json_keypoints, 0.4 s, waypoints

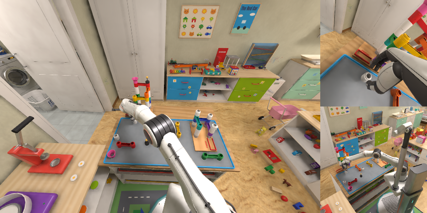R 594 636 870, 0 0 -100, 96 29 0, 51, tips 21 30 176, 34 102 178, 9 102 178, -14 57 93, -30 56 84. Base. Camera 20 186 1633, 70 24 -68, 32 -95 0
{"arm": {"points": [593.9, 636.1, 990.3, 559.7, 625.2, 870.4, 627.6, 645.8, 870.1], "thumb": [20.8, 30.2, 176.2], "index": [33.8, 102.4, 177.9], "middle": [8.9, 102.4, 177.6], "ring": [-13.7, 56.8, 93.5], "little": [-30.5, 55.7, 84.3]}, "base": [0.0, 0.0, 0.000]}

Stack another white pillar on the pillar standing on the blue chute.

{"arm": {"points": [592.5, 635.9, 956.9, 560.1, 625.6, 836.7, 626.1, 645.5, 837.0], "thumb": [20.8, 32.2, 176.2], "index": [33.8, 100.4, 177.9], "middle": [8.9, 100.4, 177.6], "ring": [-13.8, 56.7, 93.5], "little": [-29.7, 55.8, 84.0]}, "base": [-0.1, 0.0, 0.000]}
